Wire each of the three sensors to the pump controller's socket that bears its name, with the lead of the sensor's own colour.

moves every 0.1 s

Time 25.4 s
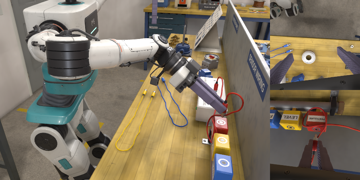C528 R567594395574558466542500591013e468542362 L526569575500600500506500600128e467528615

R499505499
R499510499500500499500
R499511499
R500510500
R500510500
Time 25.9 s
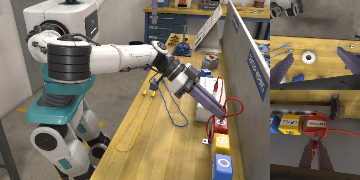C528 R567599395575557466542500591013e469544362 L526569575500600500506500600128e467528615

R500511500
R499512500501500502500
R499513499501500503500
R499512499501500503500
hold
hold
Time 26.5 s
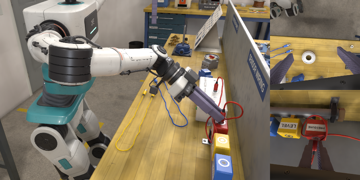C528 R567602394574557466542500591013e469545362 L526569575500600500506500600128e467528615

R499504500500500501500
R500500500500500500500
R500499500
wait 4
R500498500
hold
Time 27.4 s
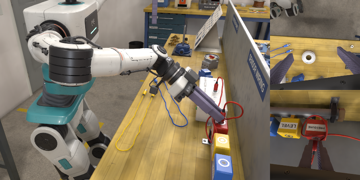C528 R567602394574558466542500591013e469545362 L526569575500600500506500600128e467528615

hold
R499498500500500499517
hold
hold
hold
hold
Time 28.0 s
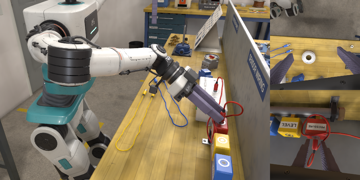C528 R567601394575557466542499591030e469545362 L526569575500600500506500600128e467528615

hold
R497497502
R491490505
R483481510501501501500
R473473516502502502500
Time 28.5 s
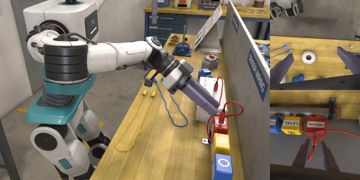C528 R561595398574558466542499591030e467544361 L526569575500600500506500600128e467528615

R469472522505504503500
R469477526510507504500e503481506
R473484528513509506500
R477490528514510507500
R480496528515511507500
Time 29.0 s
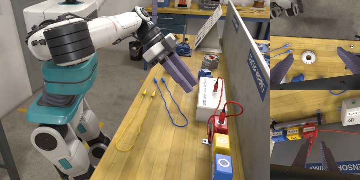C528 R545585412563572470556485581030e469535364 L526569575500600500506500600128e467527615

R481499528515511507500
R482500529515510507500
R483502530515510507500
R484504530515510507500
R485505530515510507500
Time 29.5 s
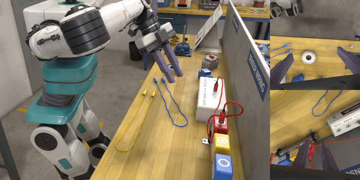C528 R535586428547586481574473562030e476531370 L526569575500600500506500600128e467527615

R486507529515510507500
R487508529515510507500e507499506
R487508530515510506500
R487509530514510506500
R487509530515509507500
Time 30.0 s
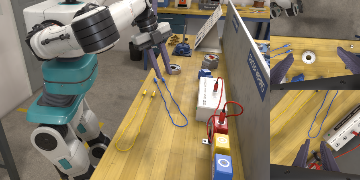C528 R527590445533594499588470538030e481532374 L526569575500600500506500600128e467527615

R487509530515509507500
R487510529515510507500
R487510530515510506500
R487511530515510506500
R487512529515510507500e502508499
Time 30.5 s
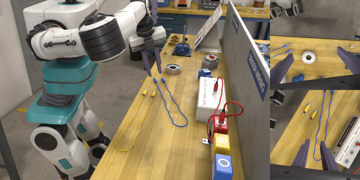C528 R520596462522595521596475512030e484537375 L526569575500600500506500600128e467527615

R488513528515510506500
R488515527515509506500
R489516527515509507500
R489518526515510507500
R490522524515510506500
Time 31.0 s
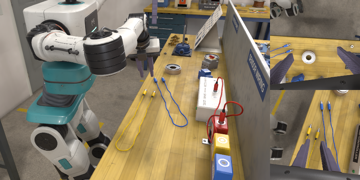C528 R513606477516589543599489487030e485545374 L526569575500600500506500600128e467527615

R490527523515510506500
R491533519513509505500
R494538514509506504500
R497534508506504502500
R499525503e499513500
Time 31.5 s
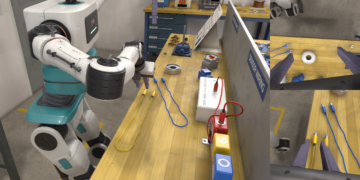C528 R510624485516581557596500474030e485560373 L526569575500600500506500600128e467527615

R500515500500500500500
R500506499
hold
hold
hold
R501501502500500500497
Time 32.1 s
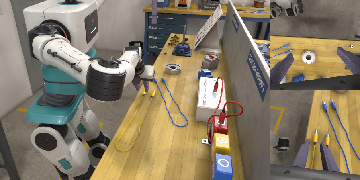C528 R510626484515581557597500474030e485561373 L526569575500600500506500600128e467527615

R502502505
R503504510
R504507513
R504510514
R504512512
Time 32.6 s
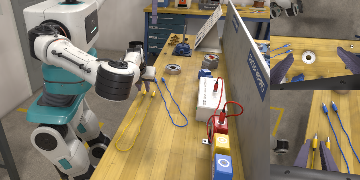C528 R511630491515581557597500474027e489564378 L526569575500600500506500600128e467527615

R502512509
R501512505
R501509502
R501505501
R500502501
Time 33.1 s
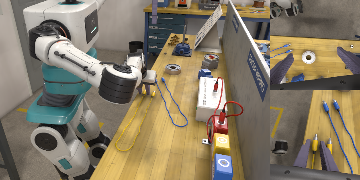C528 R512635493515581557597500474027e491567381 L526569575500600500506500600128e467527615

hold
hold
R500500500500499500473
hold
hold
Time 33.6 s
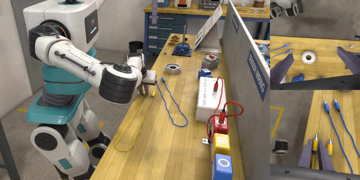C528 R512635493515581557597500475014e491568381 L526569575500600500506500600128e467527615

hold
hold
hold
R501490498
R502479495
R503466492499500500500e497477492
